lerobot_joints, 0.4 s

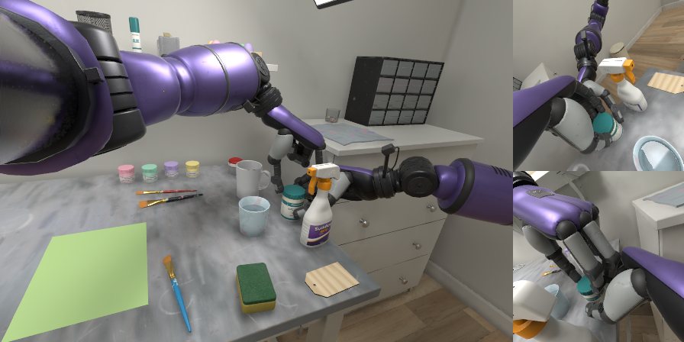R joints 40 42 -52 105 41 -32 80, 806 -101 43, 9 82 -56, 99 -11 0, 34, tips 26 41 217, 27 124 219, 11 79 109, -18 74 98, -39 73 89. L joints 84 5 -77 54 108 -76 -66, 807 -94 104, 0 -1 -100, 34 94 -1, 58, tips 26 -38 218, 42 -122 219, 10 -122 219, -18 -75 98, -39 -73 89. Torso joints 405. Camera 235 287 435, 84 -37 -39, -38 -92 6
{"right_j1.pos": 39.8, "right_j2.pos": 42.1, "right_j3.pos": -52.0, "right_j4.pos": 105.1, "right_j5.pos": 41.4, "right_j6.pos": -31.8, "right_j7.pos": 79.9, "right_grip.pos": 20, "right_thumb_x.pos": 26.4, "right_thumb_y.pos": 41.0, "right_thumb_z.pos": 217.5, "right_index_x.pos": 26.9, "right_index_y.pos": 124.5, "right_index_z.pos": 219.0, "right_middle_x.pos": 11.0, "right_middle_y.pos": 78.7, "right_middle_z.pos": 109.4, "right_ring_x.pos": -17.7, "right_ring_y.pos": 74.3, "right_ring_z.pos": 98.0, "right_little_x.pos": -38.8, "right_little_y.pos": 73.4, "right_little_z.pos": 89.1, "left_j1.pos": 83.6, "left_j2.pos": 4.5, "left_j3.pos": -77.3, "left_j4.pos": 53.9, "left_j5.pos": 107.6, "left_j6.pos": -75.8, "left_j7.pos": -65.6, "left_grip.pos": 35, "left_thumb_x.pos": 26.4, "left_thumb_y.pos": -37.6, "left_thumb_z.pos": 217.7, "left_index_x.pos": 42.0, "left_index_y.pos": -122.0, "left_index_z.pos": 219.1, "left_middle_x.pos": 10.2, "left_middle_y.pos": -121.8, "left_middle_z.pos": 218.8, "left_ring_x.pos": -18.1, "left_ring_y.pos": -75.2, "left_ring_z.pos": 98.3, "left_little_x.pos": -39.2, "left_little_y.pos": -72.8, "left_little_z.pos": 89.0, "t1.pos": 405.0}

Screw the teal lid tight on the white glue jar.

{"right_j1.pos": 39.9, "right_j2.pos": 42.1, "right_j3.pos": -52.2, "right_j4.pos": 105.0, "right_j5.pos": 41.8, "right_j6.pos": -31.8, "right_j7.pos": 79.8, "right_grip.pos": 12, "right_thumb_x.pos": 28.8, "right_thumb_y.pos": 76.1, "right_thumb_z.pos": 208.5, "right_index_x.pos": 31.0, "right_index_y.pos": 91.1, "right_index_z.pos": 210.2, "right_middle_x.pos": 11.0, "right_middle_y.pos": 78.8, "right_middle_z.pos": 109.3, "right_ring_x.pos": -17.4, "right_ring_y.pos": 74.1, "right_ring_z.pos": 97.8, "right_little_x.pos": -38.1, "right_little_y.pos": 73.3, "right_little_z.pos": 89.1, "left_j1.pos": 83.5, "left_j2.pos": 4.3, "left_j3.pos": -77.6, "left_j4.pos": 53.7, "left_j5.pos": 107.4, "left_j6.pos": -75.9, "left_j7.pos": -65.5, "left_grip.pos": 27, "left_thumb_x.pos": 26.4, "left_thumb_y.pos": -39.6, "left_thumb_z.pos": 217.7, "left_index_x.pos": 42.0, "left_index_y.pos": -121.0, "left_index_z.pos": 219.1, "left_middle_x.pos": 10.2, "left_middle_y.pos": -120.8, "left_middle_z.pos": 218.8, "left_ring_x.pos": -17.1, "left_ring_y.pos": -75.2, "left_ring_z.pos": 98.3, "left_little_x.pos": -40.2, "left_little_y.pos": -72.8, "left_little_z.pos": 89.0, "t1.pos": 405.0}
